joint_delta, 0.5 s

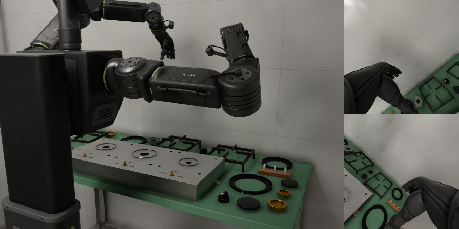R joints -64 78 91 125 86 -81 24, 389 -418 358, 0 0 -100, 100 0 0, 81, tips 13 -10 103, 18 89 104, 3 90 105, -11 90 102, -24 88 86. L joints 135 2 -116 73 106 -68 67, 567 -65 453, 0 0 -100, -100 0 0, 81, tips 13 10 103, 18 -89 104, 3 -90 105, -11 -90 102, -24 -88 86. Torso joints 764. Base. Camera -679 -709 521, 87 44 -22, 45 -89 -1

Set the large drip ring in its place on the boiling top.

R500501500501500499502500 L500501500501500501500500 B515478488
